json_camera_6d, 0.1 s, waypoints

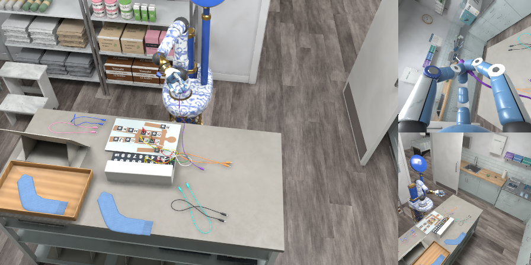R -82 -216 1841, 54 73 -42, -8 54 84, 0, tips 0 -5 143, 10 1 144, -9 1 145. Base. Camera 1796, 1 -65 -76
{"arm": {"position": [-0.082, -0.216, 1.841], "rotation": [-0.841, 0.414, -0.348, -0.079, 0.543, 0.836], "gripper": 0.000, "thumb": [0.000, -0.005, 0.143], "index": [0.010, 0.001, 0.144], "middle": [-0.009, 0.001, 0.145]}, "base": [0.000, 0.000, 0.000]}

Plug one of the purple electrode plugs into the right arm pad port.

{"arm": {"position": [-0.082, -0.217, 1.840], "rotation": [-0.840, 0.415, -0.350, -0.077, 0.547, 0.834], "gripper": 0.018, "thumb": [0.000, 0.010, 0.132], "index": [-0.016, -0.009, 0.124], "middle": [0.018, -0.011, 0.123]}, "base": [0.000, 0.000, 0.000]}
